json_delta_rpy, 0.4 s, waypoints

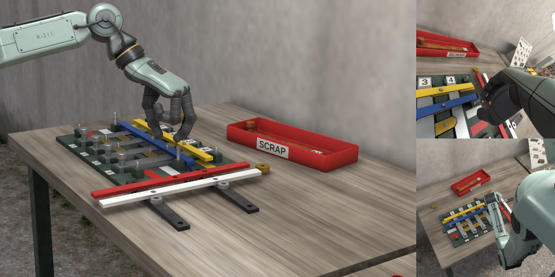R 531 -234 84, 2 -2 -100, 57 -82 3, 27, tips 20 33 148, 30 79 149, 8 79 150, -13 49 79. Base. Camera -262 -1365 501, 59 75 -30, 78 -62 1

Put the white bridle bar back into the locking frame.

{"arm": {"position": {"x": -31.5, "y": -83.2, "z": -0.5}, "rotation": {"roll": 0.3, "pitch": 0.2, "yaw": -28.1}, "thumb": {"thumb_x": 0.1, "thumb_y": -0.2, "thumb_z": 0.0}, "index": {"index_x": 0.0, "index_y": 0.1, "index_z": 0.0}, "middle": {"middle_x": 0.0, "middle_y": -0.1, "middle_z": 0.0}, "ring": {"ring_x": 0.0, "ring_y": 0.0, "ring_z": 0.1}}, "base": {"forward": -0.1, "left": 0.0, "turn_left": 0.0}}
